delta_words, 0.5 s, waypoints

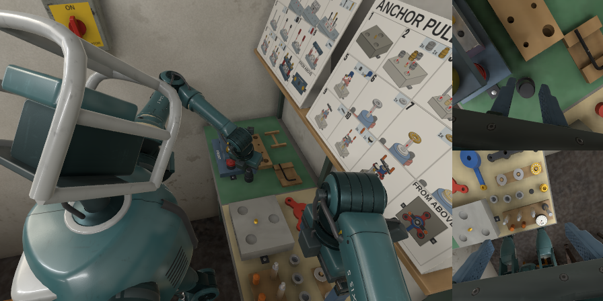R 151 482 198, 0 100 0, 16 0 -99, 110. L 65 720 656, 19 94 29, 84 0 -55, 37. Base. Camera 1605, -2 69 72, 100 3 0

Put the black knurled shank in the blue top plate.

R right 0 L down 17 tipaway 0 close 25 B500500500
